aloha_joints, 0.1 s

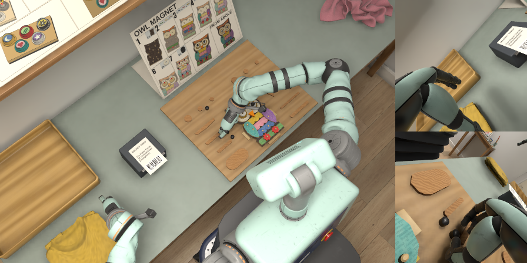R joints 61 67 -63 115 118 -63 -31, 412 -142 19, 0 0 -100, -13 99 0, 13, tips 14 21 90, 15 58 91, 5 37 62. L joints -7 96 31 137 99 -83 76, 401 334 190, -1 0 -100, -100 0 1, 81, tips 13 10 103, 18 -89 104, 3 -90 105. Torso joints 192. Base. Camera 76 344 1431, 27 -27 -93, -67 -74 2
[-0.130, 1.675, 0.540, 2.391, 1.734, -1.447, 1.326, 1.00, 0.013, 0.010, 0.103, 0.018, -0.089, 0.104, 0.003, -0.090, 0.105, 1.069, 1.167, -1.091, 1.999, 2.059, -1.094, -0.539, 0.16, 0.014, 0.021, 0.090, 0.015, 0.058, 0.091, 0.005, 0.037, 0.062, 0.192, 0.000, 0.000, 0.000]

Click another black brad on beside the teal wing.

[-0.130, 1.674, 0.540, 2.391, 1.734, -1.447, 1.326, 1.00, 0.013, 0.010, 0.103, 0.018, -0.089, 0.104, 0.003, -0.090, 0.105, 1.055, 1.157, -1.095, 1.989, 2.041, -1.085, -0.549, 0.17, 0.014, 0.021, 0.090, 0.015, 0.058, 0.091, 0.005, 0.037, 0.062, 0.192, 0.000, 0.000, 0.000]
